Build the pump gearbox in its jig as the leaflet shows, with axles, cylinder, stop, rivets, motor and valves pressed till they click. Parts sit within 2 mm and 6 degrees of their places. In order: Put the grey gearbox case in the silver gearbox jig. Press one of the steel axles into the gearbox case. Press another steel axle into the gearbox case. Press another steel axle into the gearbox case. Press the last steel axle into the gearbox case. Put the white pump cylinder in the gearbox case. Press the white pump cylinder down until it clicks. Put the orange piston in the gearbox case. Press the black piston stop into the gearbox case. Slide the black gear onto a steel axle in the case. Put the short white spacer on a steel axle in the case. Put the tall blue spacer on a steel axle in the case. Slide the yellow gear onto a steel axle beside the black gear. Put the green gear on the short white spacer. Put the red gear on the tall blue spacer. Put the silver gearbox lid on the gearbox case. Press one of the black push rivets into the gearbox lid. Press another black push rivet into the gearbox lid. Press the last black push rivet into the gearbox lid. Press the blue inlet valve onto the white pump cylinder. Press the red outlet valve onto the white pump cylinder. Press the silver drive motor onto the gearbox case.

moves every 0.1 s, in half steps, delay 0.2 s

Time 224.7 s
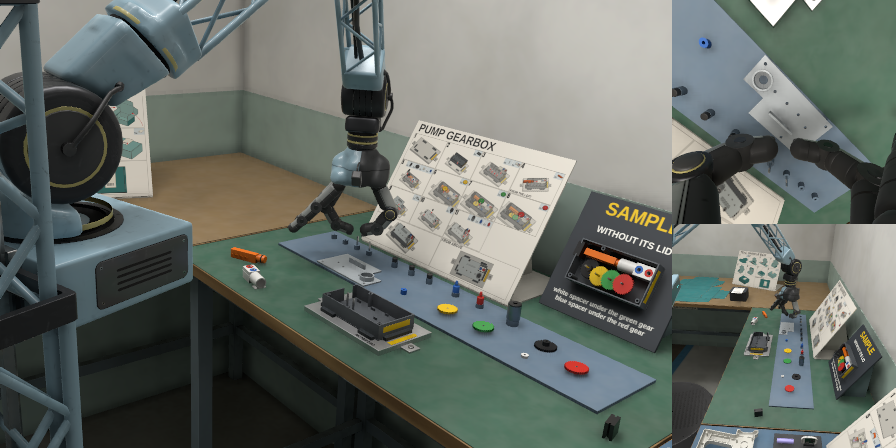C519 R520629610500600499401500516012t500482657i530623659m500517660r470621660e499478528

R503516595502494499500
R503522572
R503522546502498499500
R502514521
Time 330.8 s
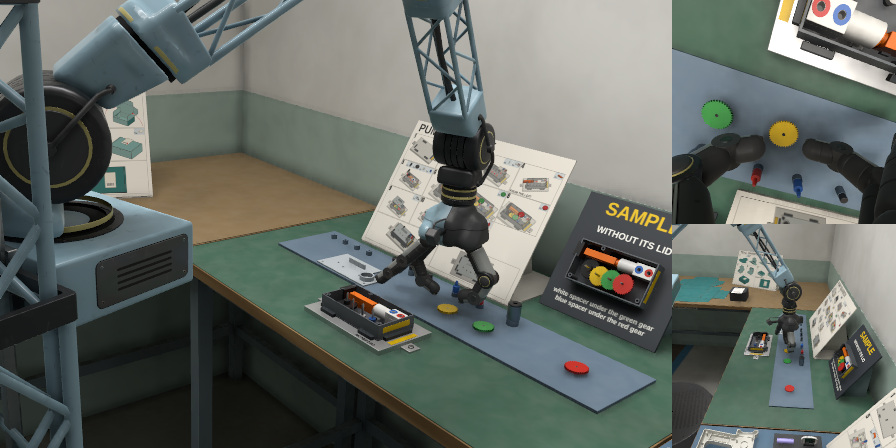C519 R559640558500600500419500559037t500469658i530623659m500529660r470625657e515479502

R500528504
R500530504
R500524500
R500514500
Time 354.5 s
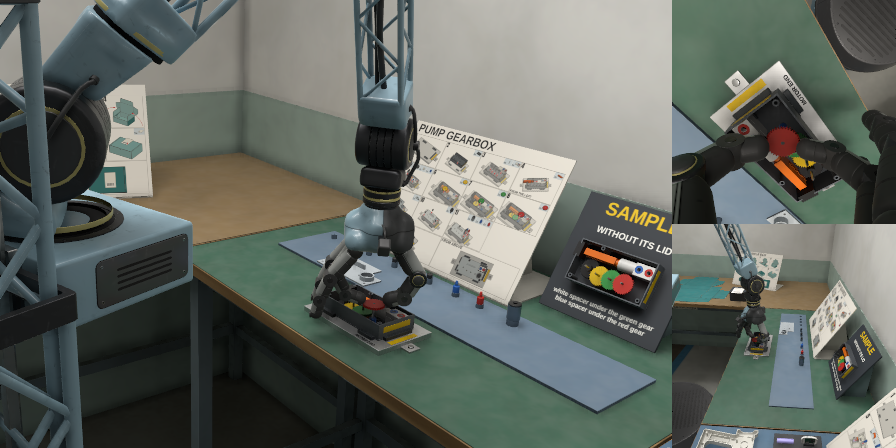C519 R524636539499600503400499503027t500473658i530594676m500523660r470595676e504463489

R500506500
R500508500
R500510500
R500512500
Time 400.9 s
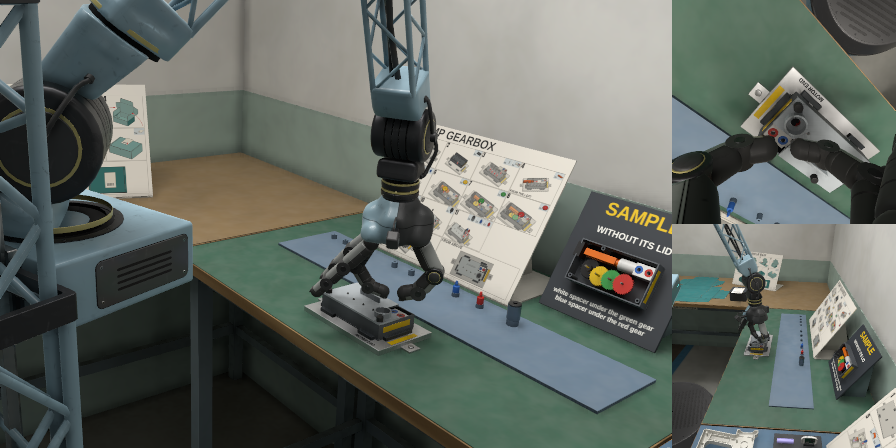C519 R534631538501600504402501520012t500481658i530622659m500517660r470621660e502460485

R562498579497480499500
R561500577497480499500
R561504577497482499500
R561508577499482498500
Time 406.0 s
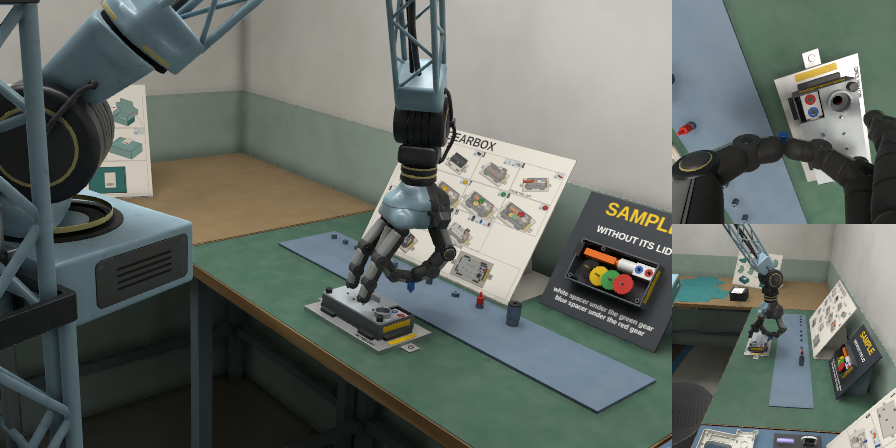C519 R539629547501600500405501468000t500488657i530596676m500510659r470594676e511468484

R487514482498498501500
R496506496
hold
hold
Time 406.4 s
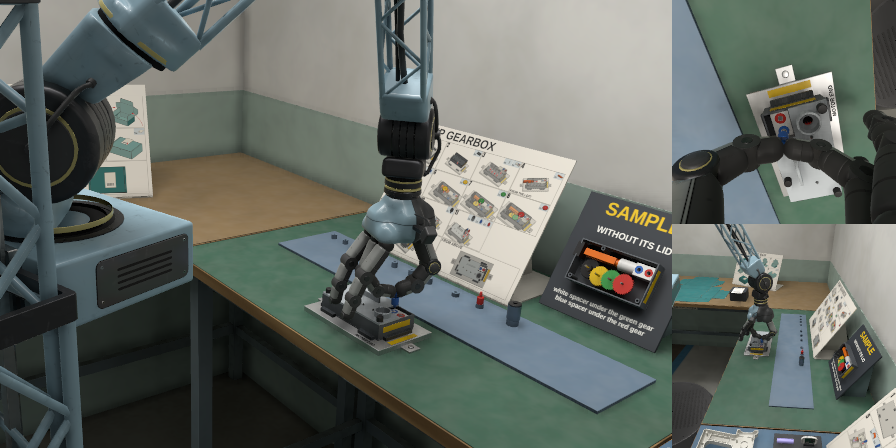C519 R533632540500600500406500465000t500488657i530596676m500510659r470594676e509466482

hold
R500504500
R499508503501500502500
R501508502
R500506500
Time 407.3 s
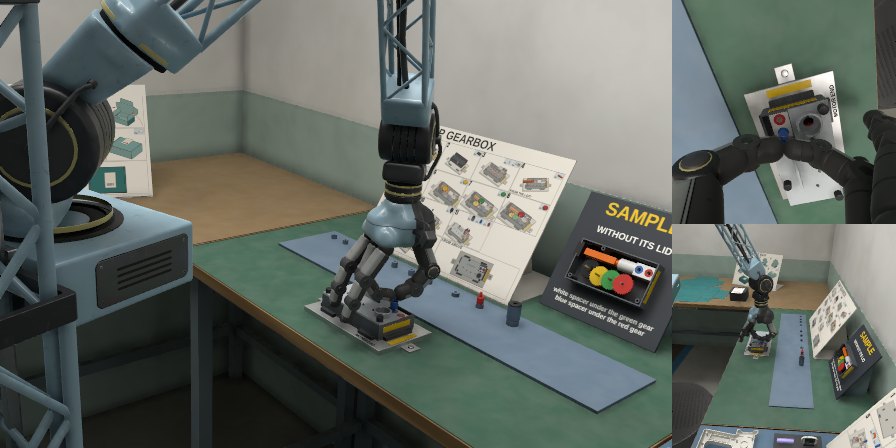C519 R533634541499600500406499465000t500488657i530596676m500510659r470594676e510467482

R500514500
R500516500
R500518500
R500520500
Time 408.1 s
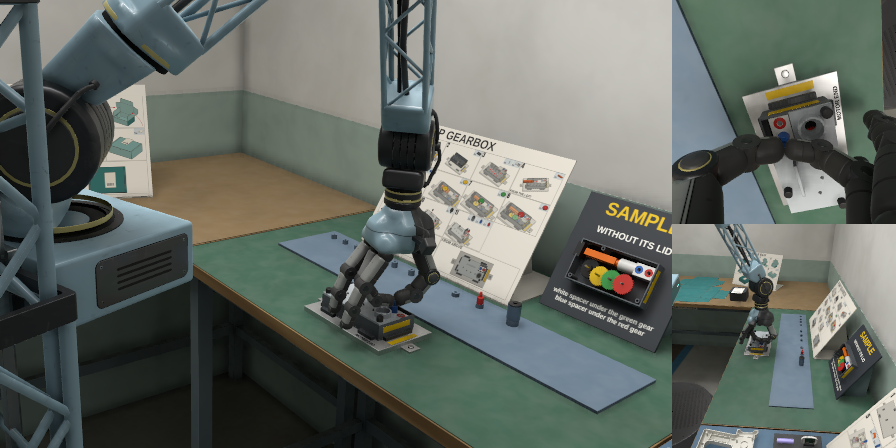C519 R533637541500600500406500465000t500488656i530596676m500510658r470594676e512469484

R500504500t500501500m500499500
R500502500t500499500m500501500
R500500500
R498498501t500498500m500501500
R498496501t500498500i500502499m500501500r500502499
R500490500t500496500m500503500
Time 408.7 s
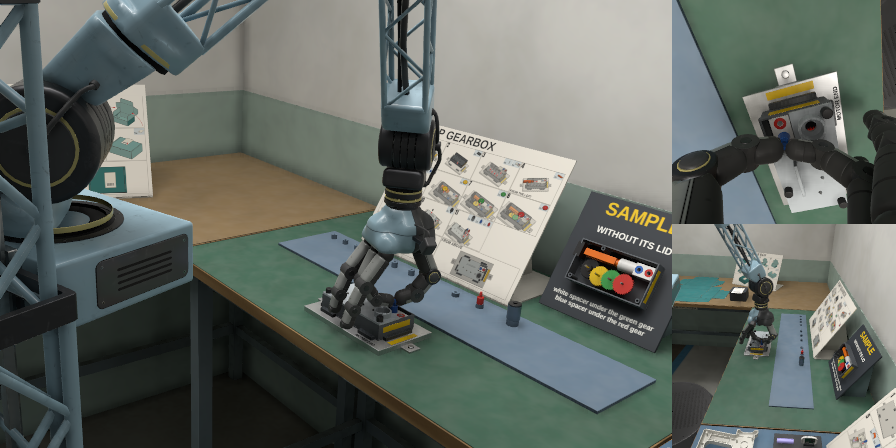C519 R533636541500600500406500465001t500487656i530596676m500512658r470594676e511469483

R503484501
R516478510500502500500t500497501i500511494m500503501r500511494
R535476521i500517490r500519490
R557480534500504500500t500498501i500516490r500518490
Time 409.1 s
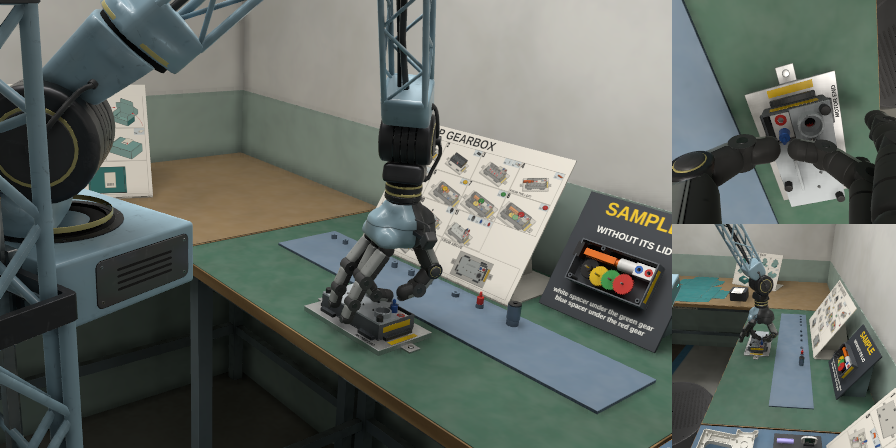C519 R534634541500600500406500465007t500484656i530598675m500514658r470596675e511467483

R572488542500506500500i500515489m500501501r500517489
R580494547500508500500t500499501i500512491m500501501r500511491
R580498549500508500500i500509493r500508493
R579500550501506497500i500505496r500503497
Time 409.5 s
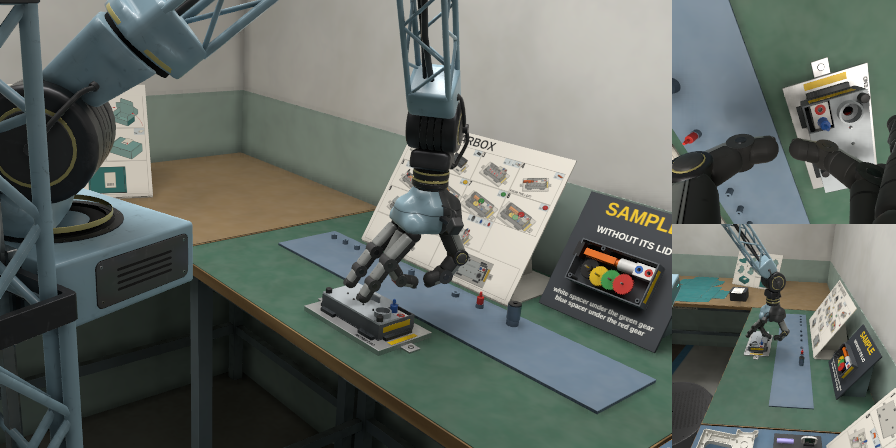C519 R547630549499600500405499469010t500482657i530617663m500516659r470619662e514471482

R580506549501506497500i500502498r500503497
R580510547501508497500r500503497
R573516544501506497500
R555522533501504497500i500503497r500503497
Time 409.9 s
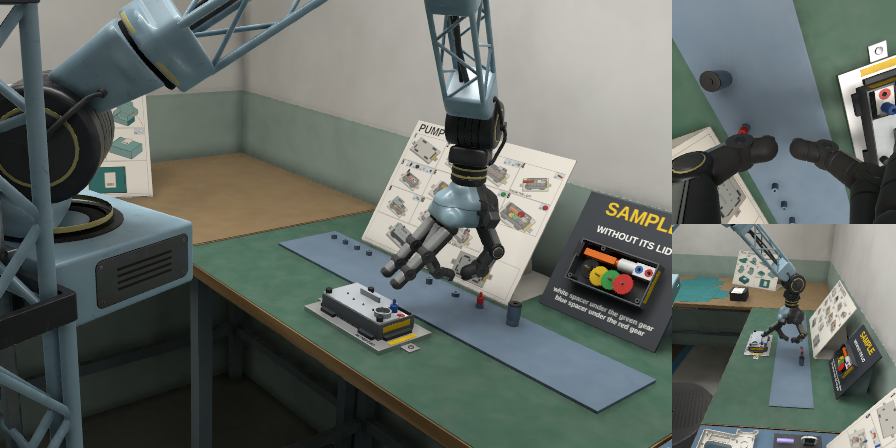C519 R564631559499600500403499474011t500481658i530624658m500516660r470619662e521481486

R533524521r500503497
R516516510r500503497
R504506503
Rr500505496
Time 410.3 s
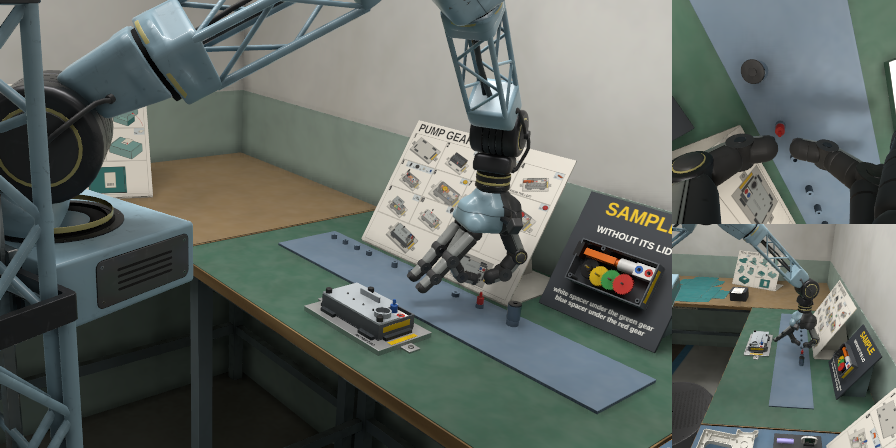C519 R575635566499600500403499476011t500481658i530622659m500516660r470616664e527491491

Rr500506495
hold
Rr500505496
R500502500r500505496
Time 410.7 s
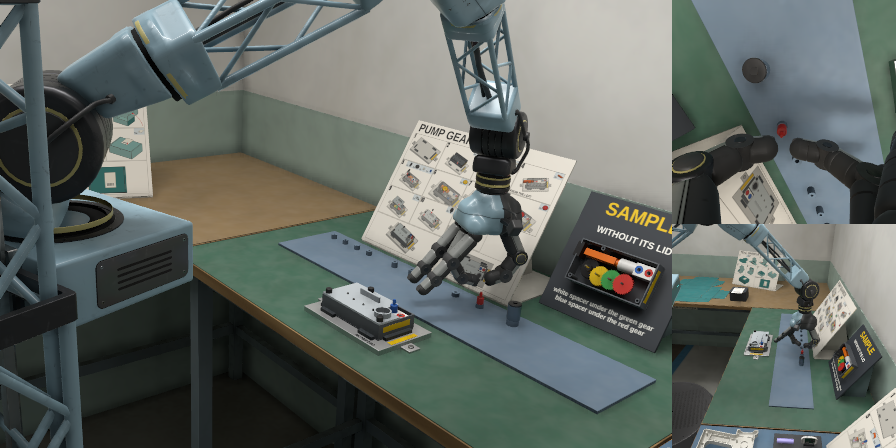C519 R575636566500600500403500476011t500481658i530622659m500516660r470618663e527491491

R501514502r500505496
R502526504r500504496
R501528502
R500524500r500503497
R498512501r500503497
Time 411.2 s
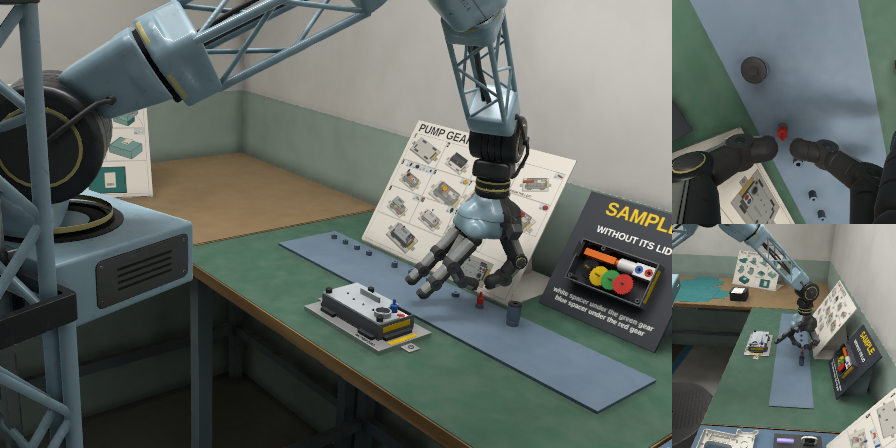C519 R575639566500600500403500476011t500481658i530623659m500516660r470622659e528493492

R498504501
hold
R500500500
Rr500503497
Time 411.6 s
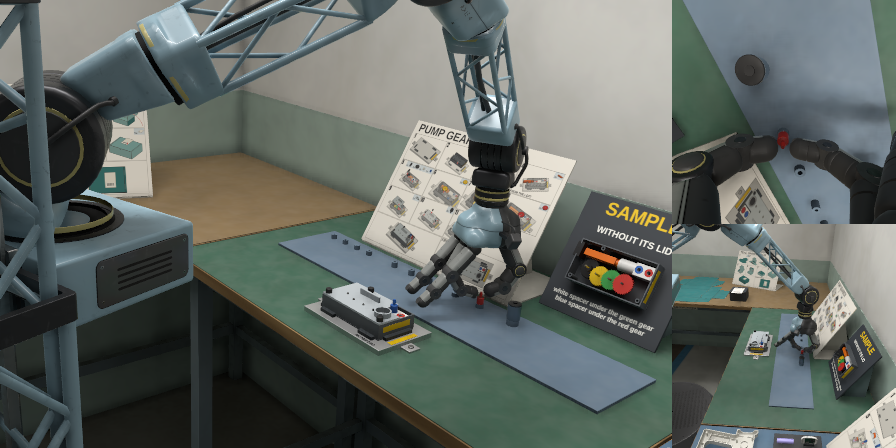C519 R575642566500600500403500476011t500481658i530623659m500516660r470621661e528495493

hold
Rt500502500i500502498m500498500r500505496
Rt500505500m500495500
hold
Rt500504500m500495500
Rt500504500m500495500
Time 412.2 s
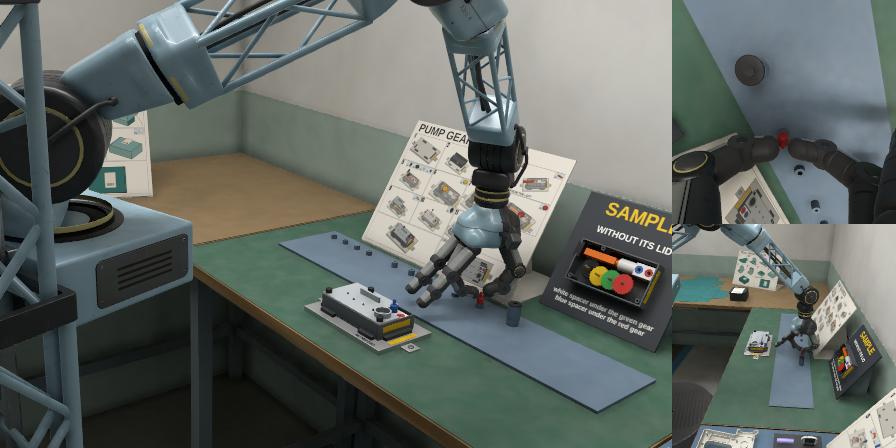C519 R575642566500600500403500476004t500485658i530622660m500512660r470622659e529495493

Rt500499500m500499500
Rt500502498i500502498m500494497r500500499
Rt500506495i500498502m500489492r500497503
Rt500510494i500494505m500485490r500493506
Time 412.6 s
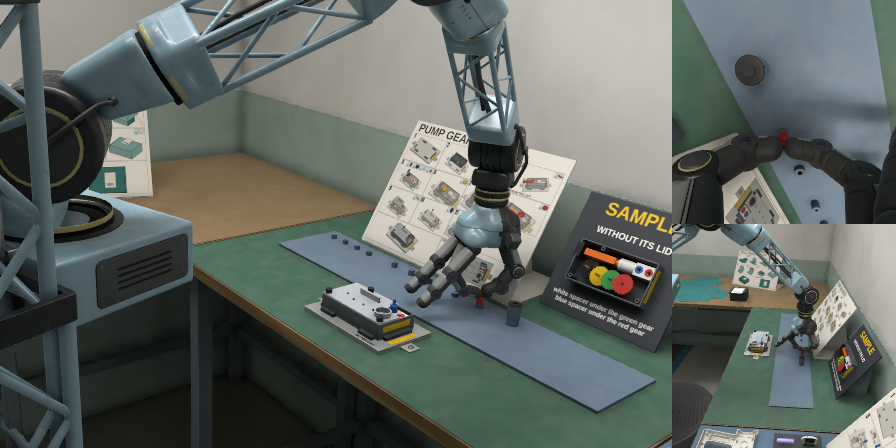C519 R575642566500600500403500476001t500486658i530622660m500511661r470623659e528495493

Ri500492506r500492506
Ri500491506m500485492r500492506
R500494500t500509495i500493505r500493505
R500488500i500492505m500485491r500493505
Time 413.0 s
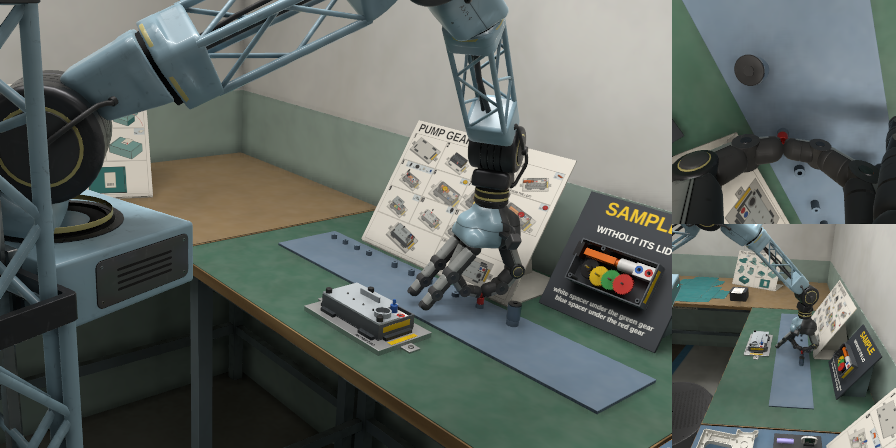C519 R575642566500600500403500476000t500487657i530614666m500509659r470614666e529495493

R500482500i500492505r500494504
R497478499
R490466494i500494503r500499500
R479454484498496501500r500499500
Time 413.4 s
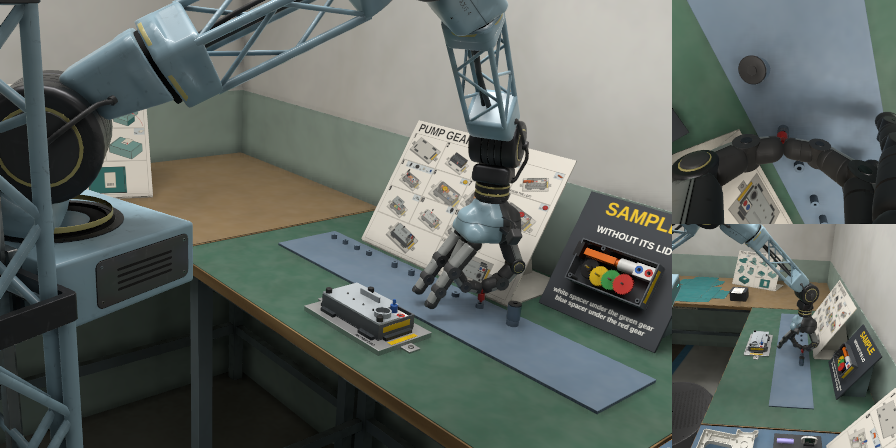C519 R575639566501600500403501476000t500488657i530605672m500509660r470607671e528494493

R456452466500494500500i500496502r500498501
R435460450500492500500i500496502r500495503
R424470442500492500500e466440454
R421480441499492503500e467446456
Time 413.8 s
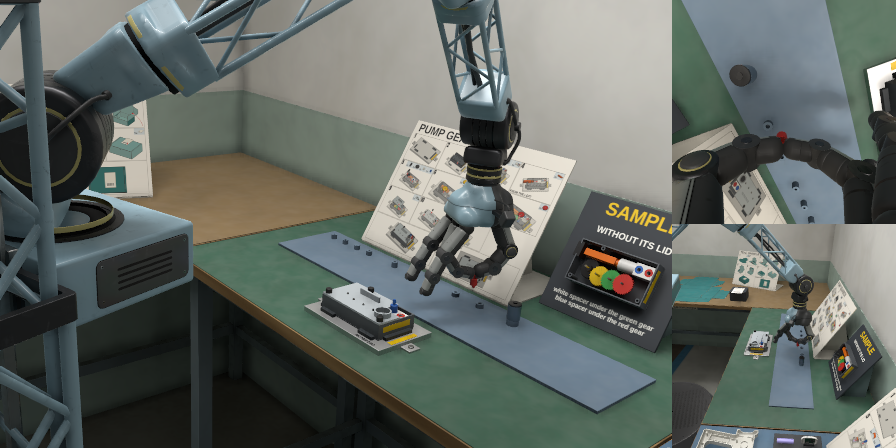C519 R568630561501600500404501474000t500488657i530600674m500508659r470605672e523485489

R420492439499492503500t500510495i500497501m500484490e465452466
R419500440499490503500
R419510440499490503500
R426518445500492500500
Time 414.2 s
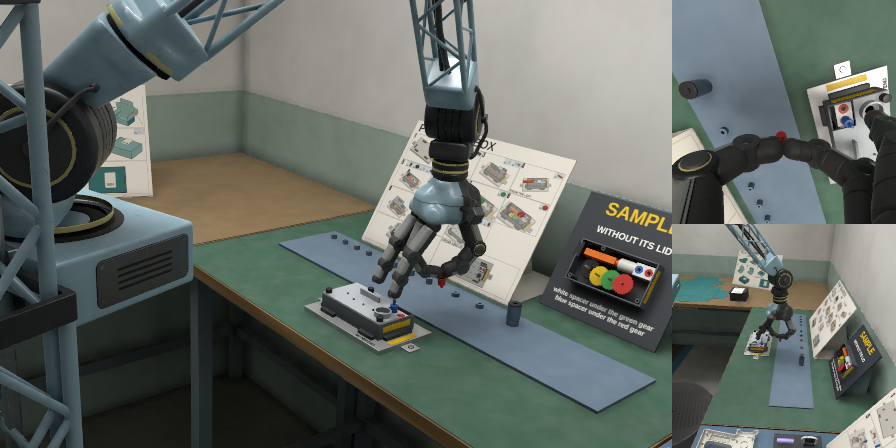C519 R551627548501600500406501467000t500488657i530596676m500508659r470601674e515472480

R446526460500494500500
R465528475
R485520487
R496508497
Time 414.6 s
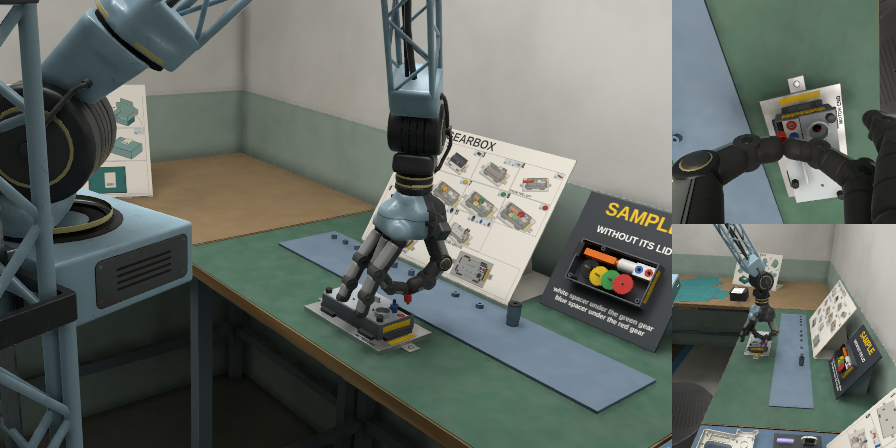C519 R537631538501600501407502462000t500488657i530595676m500508660r470601674e509465478

hold
hold
R498504501499500503500
R496506500498500505500
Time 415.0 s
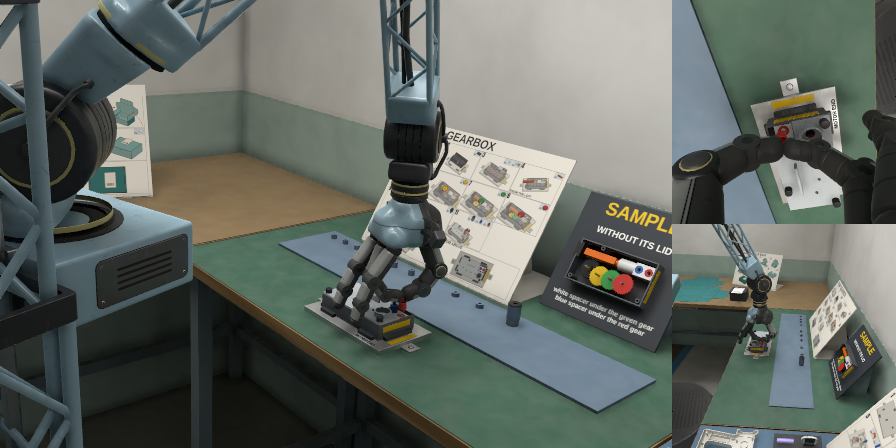C519 R536633537501600501407501462000t500488657i530595676m500508660r470601674e510466479

R498508501
R500506500
R500504500
R500506500
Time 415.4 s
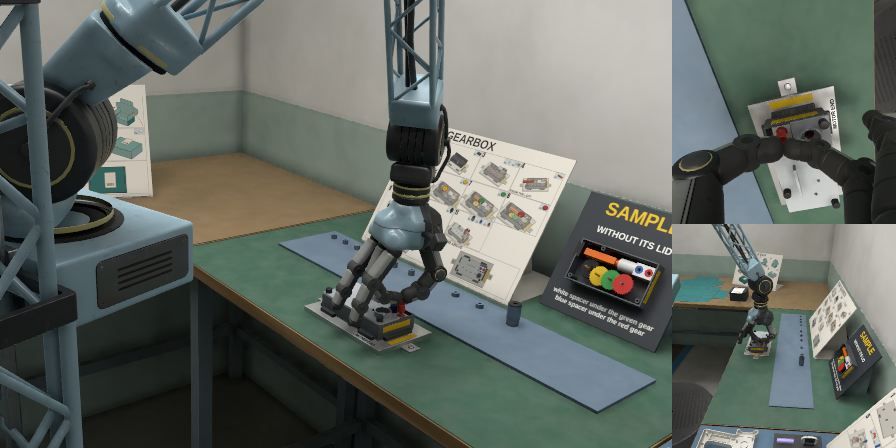C519 R536634537498600500407498462000t500488657i530595676m500509660r470601674e512468478

R500510500
R500512500
R500514500
R500518500
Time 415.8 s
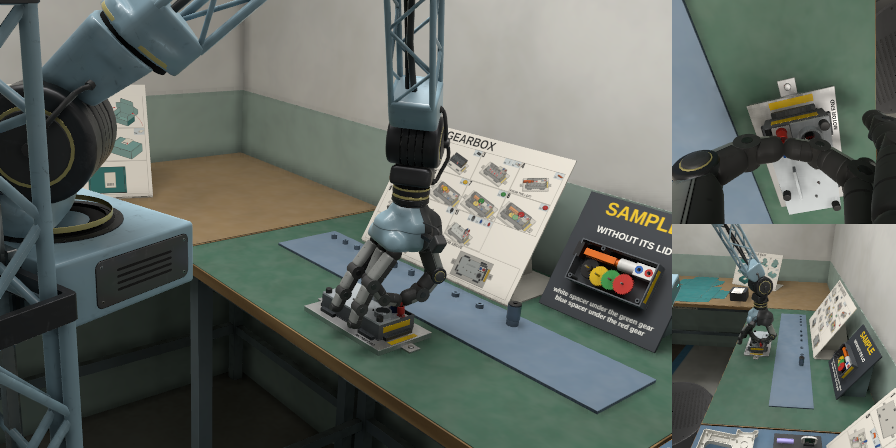C519 R536635537498600500407499462000t500488657i530595676m500509660r470601674e512468479

R499520498
R499520498
R501520497
R502514499
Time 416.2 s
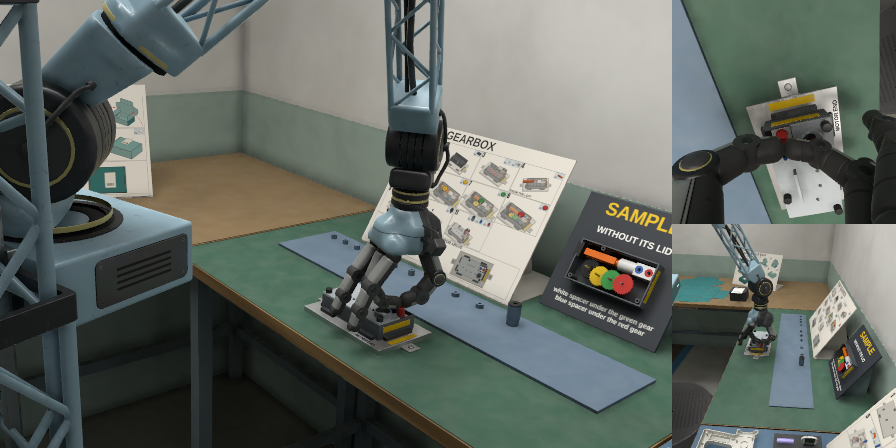C519 R535636537499600500407499462000t500489656i530595676m500509659r470601674e513469479

hold
hold
R500508500t500504498m500491496
R500504500t500500501m500499500
R499502498t500499500m500500501
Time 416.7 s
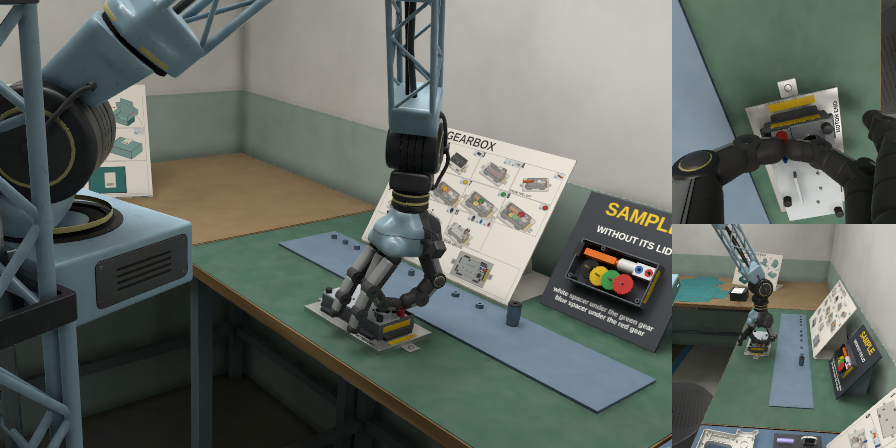C519 R536637537498600500407499462000t500489655i530595676m500509658r470601674e513470480

R499498498m500501500
Rt500499500
R500498500t500499499m500501499
R500490500t500495500i500502499m500505500r500502499
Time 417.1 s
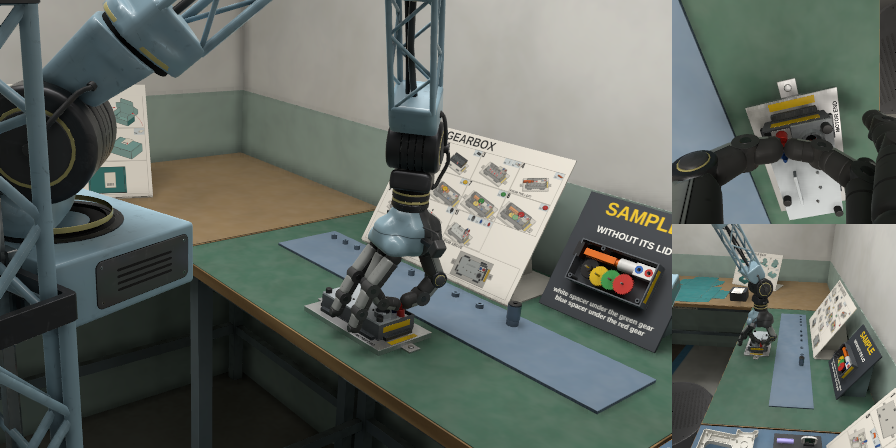C519 R536636537498600500407498462000t500487656i530595676m500510659r470601674e513469479

R503482501t500489501i500515492m500511501r500512492
R520474504500504500500t500486501i500517491m500513501r500518488
R540470509500510500500t500490502i500516490m500510501r500517488
R566474516500516500500i500516489r500512490
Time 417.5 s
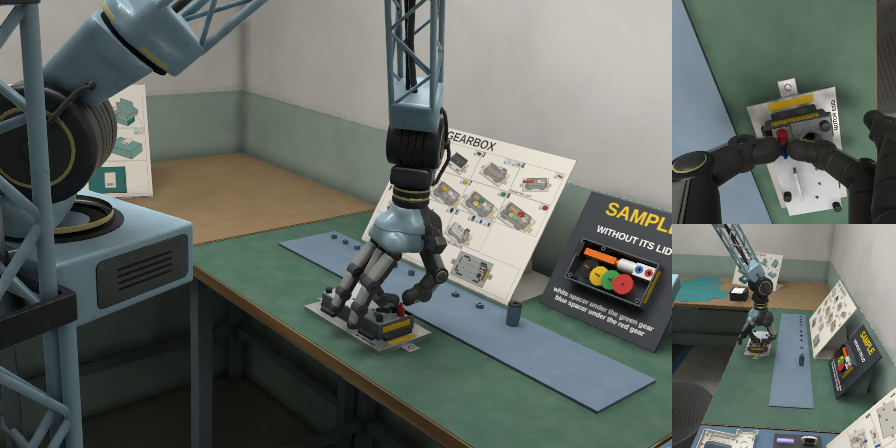C519 R536634537498600500407499462009t500482656i530599675m500515659r470604673e512468478

R587482521500520500500i500513490r500507494
R597490523500522500500r500505496
R598494522501524497500i500503497r500503497
R597496523501524497500i500504497r500501499
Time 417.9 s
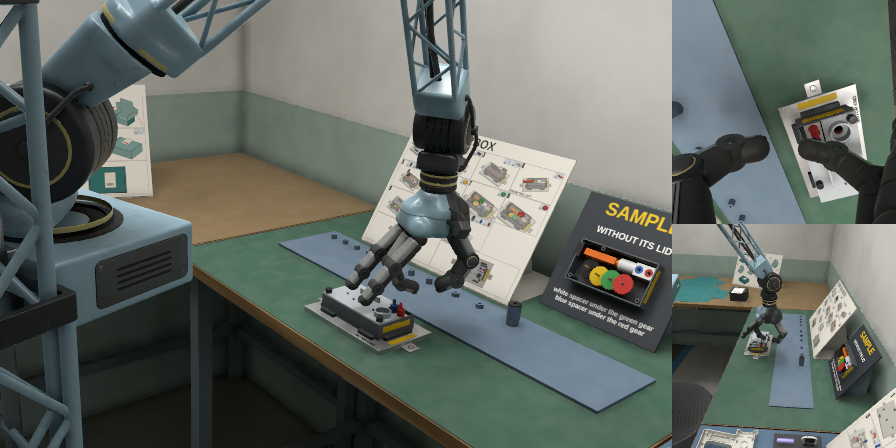C519 R549629540498600500404498472029t500473658i530621660m500525660r470621660e514470476

R596502526501522497500i500504496
R597508523501522497500i500503497
R591512521499522498500
R569518517499516498500
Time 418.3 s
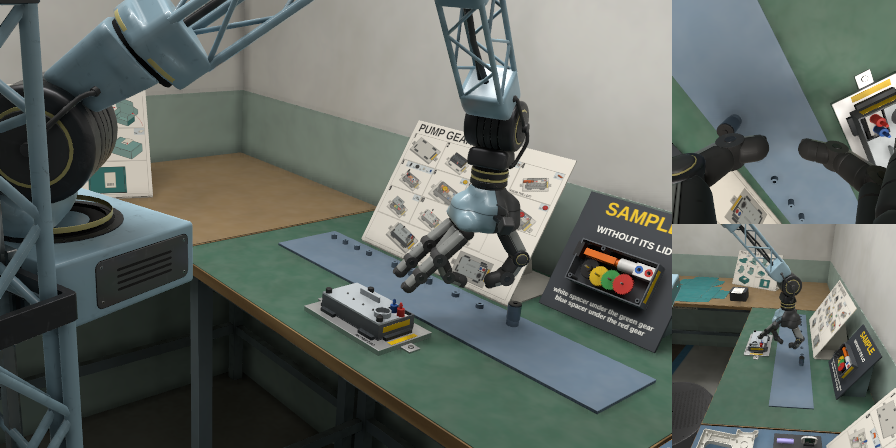C519 R570628545499600500401499490029t500472658i530623658m500525660r470624657e521479478

R545522513500510496500
R522514504
R507504501
hold
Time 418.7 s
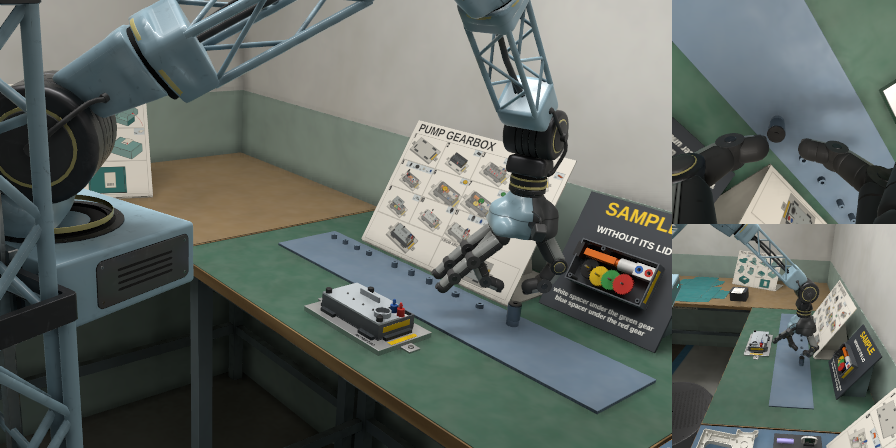C519 R586632549499600500400499502029t500472658i530625657m500525660r470624657e527489482

R498500501500500500500
R498500501
hold
R500504500
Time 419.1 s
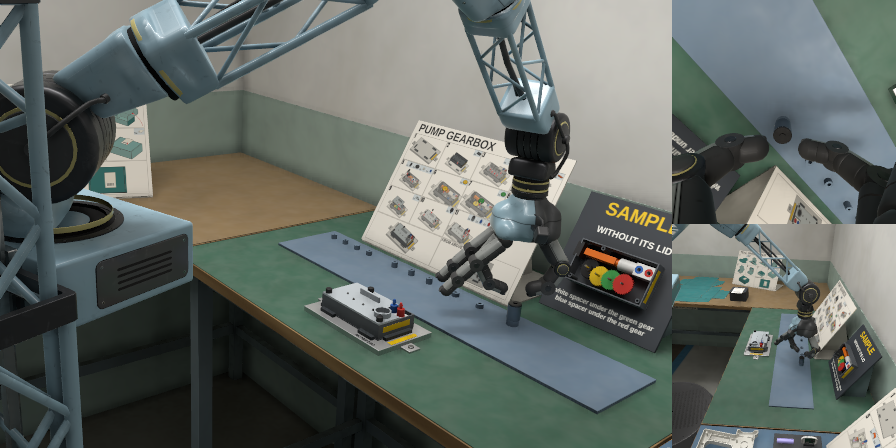C519 R587632549500600500400500503029t500472658i530625657m500525660r470624657e527489483

R499518503
R500534504
R502540504
R503534501
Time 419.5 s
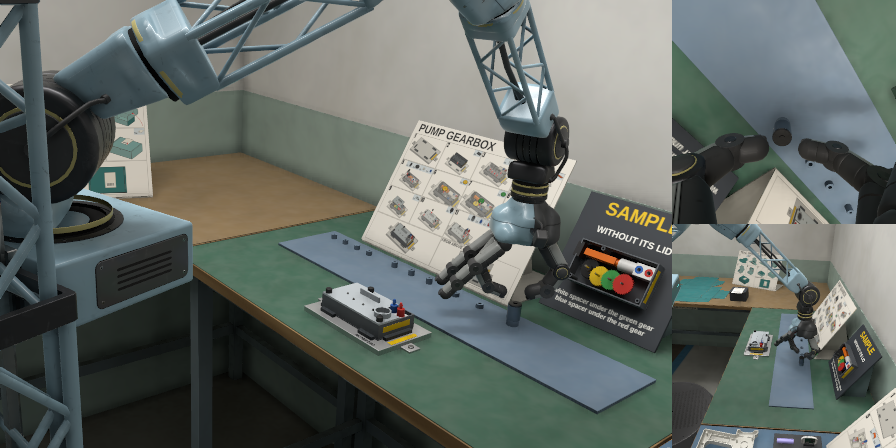C519 R586636550500600500400500503029t500472658i530625657m500525660r470624657e529492484

R499520498
hold
hold
hold
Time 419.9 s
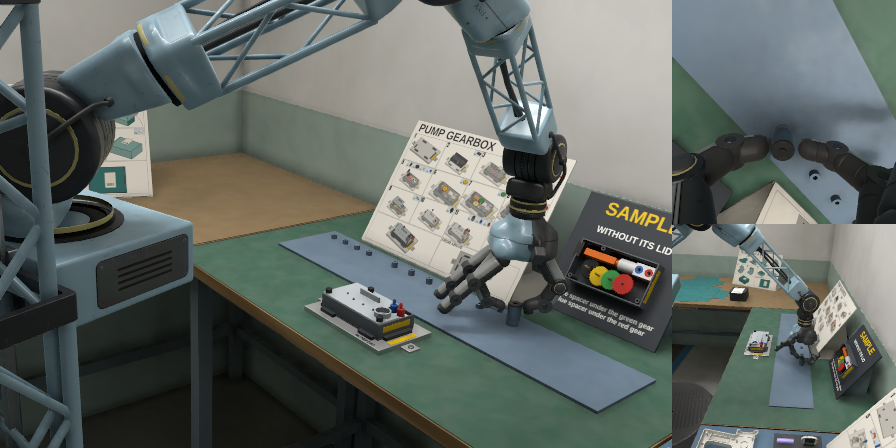C519 R587641550500600500400500503029t500472658i530625657m500525660r470624657e530494485

hold
R500500500t500502500m500499501
Rt500505500m500495500
Rt500505500m500495500
Rt500504500m500495500
Rt500500499m500495500
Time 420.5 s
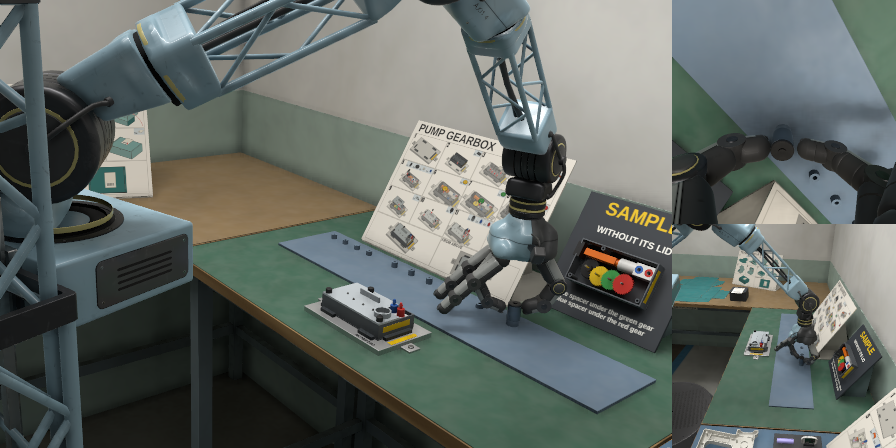C519 R587641550500600500400500503024t500475658i530625657m500523660r470624657e530494485

Rt500503497i500497502m500492496r500497502
Rt500509495i500493506m500484491r500493506
Rt500514493i500493506m500479487r500493506
Ri500492506r500492506
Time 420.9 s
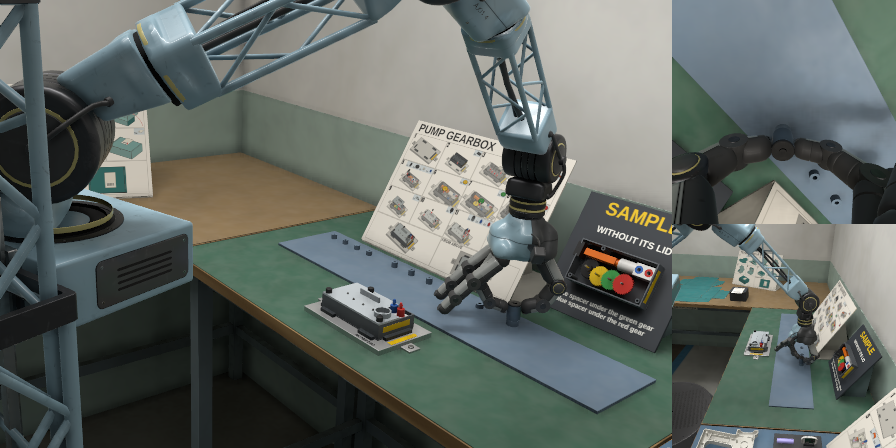C519 R587641550500600500400500503019t500476657i530623658m500519660r470623658e530494485

Rt500514493i500492506m500479488r500492506
Rt500514494i500492506m500478488r500492506
R500494500i500492505r500492505
R500486500t500513494i500492505r500492505
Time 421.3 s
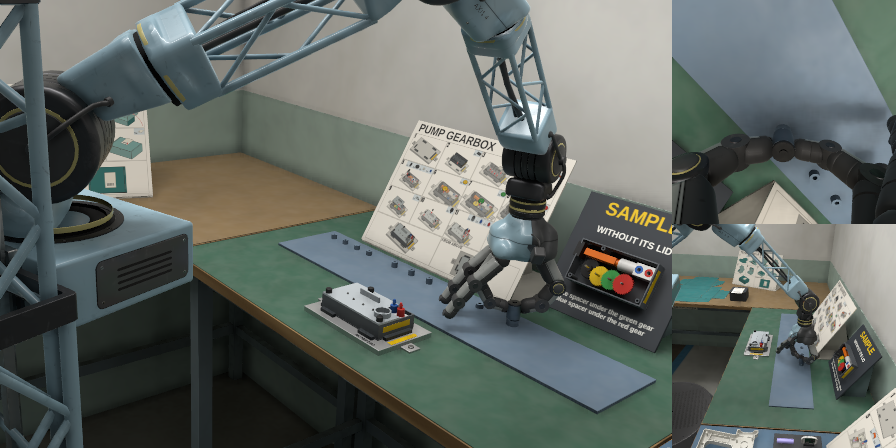C519 R587641550500600500400500503017t500478657i530613666m500518659r470613666e530494485

R500480500i500492505r500492505
R497478499i500492505r500492505
R487468496i500492504r500492504
R469456491
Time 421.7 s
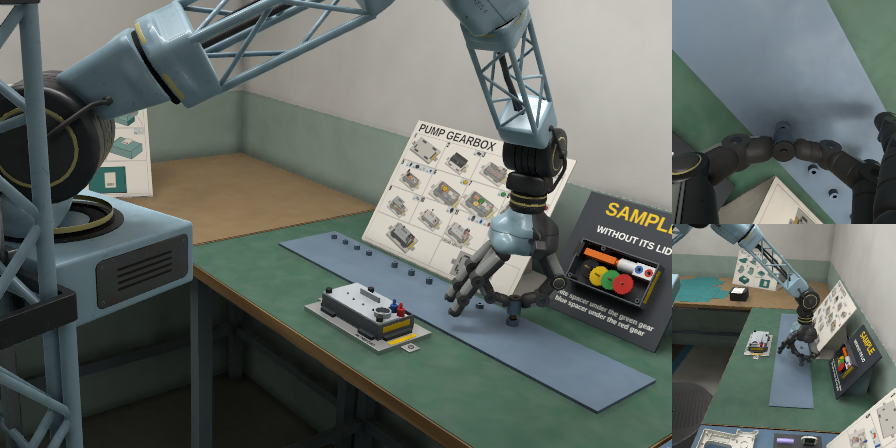C519 R587638550500600500400500503017t500478657i530604672m500519659r470604672e529493484

R443452484500502500500
R420462479i500497501r500497501
R408472477
R405480476
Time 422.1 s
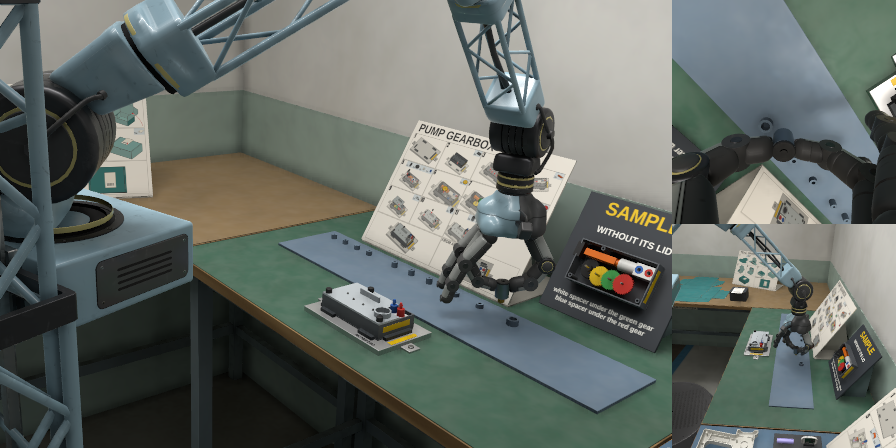C519 R575629547500600500400500504017t500478657i530597675m500519659r470596675e521480481

R404486474499502503500e460448487
R402492473e461454488
R402496473
R403500475501502502500
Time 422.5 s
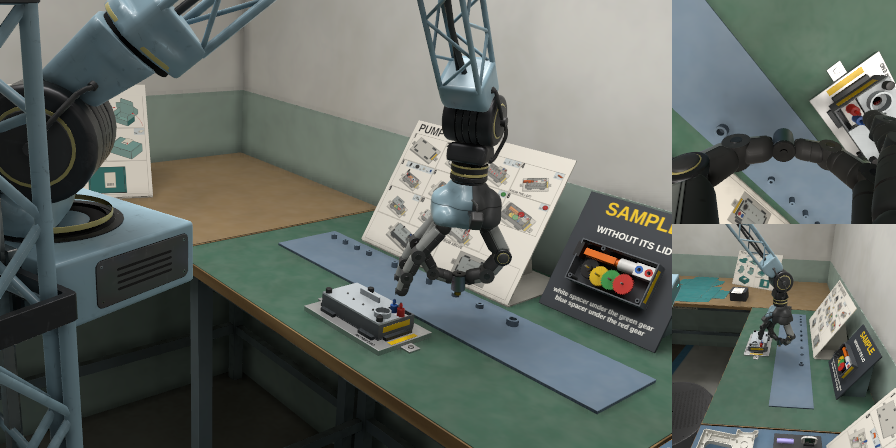C519 R555625541500600500400500505017t500478657i530595676m500519659r470595676e511468479

R405506476
R411512475
R430516481
R453518487
